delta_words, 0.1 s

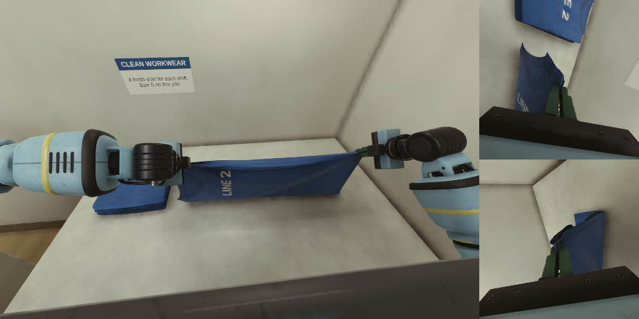R 420 386 448, -8 72 69, 7 70 -71, 4. L -186 385 387, -8 72 69, -8 -70 71, 4. Base. Head -6 43. Camera 644, 0 68 73, 100 0 0

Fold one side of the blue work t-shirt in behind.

R right 1 down 16 near 15 tipnear 1 close 4 L right 2 down 16 near 16 tipnear 1 close 3 B500500500 E501500
